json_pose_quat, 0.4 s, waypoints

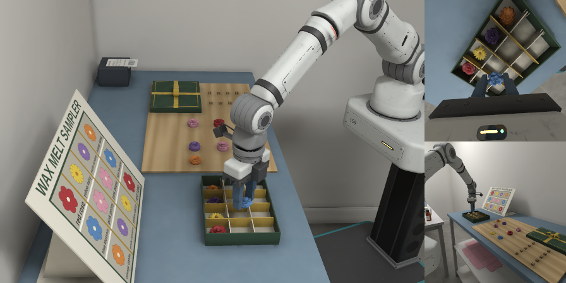R 688 207 73, -1 -1 -100, -90 -43 1, 35. Base. Camera 1108 925 721, -36 -78 -51, -92 40 4
{"arm": {"position": [0.688, 0.207, 0.073], "rotation": [0.006, 0.846, -0.533, -0.003], "gripper": 0.035}, "base": [0.000, 0.000, 0.000]}

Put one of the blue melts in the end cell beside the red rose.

{"arm": {"position": [0.710, 0.241, 0.066], "rotation": [0.002, 0.846, -0.533, -0.002], "gripper": 0.032}}
